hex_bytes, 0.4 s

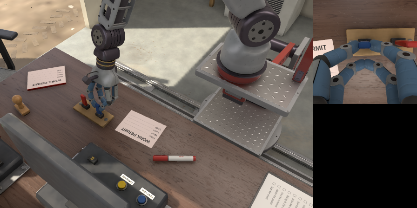R -190 743 649, -18 95 -25, -81 0 59, 12, tips 18 -14 145, 18 14 145, -18 4 145, -18 -5 145. Camera 802, 0 75 66, 100 0 0

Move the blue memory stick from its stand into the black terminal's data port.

85C8016F5800800800FFF800800800800800800800800800800800800
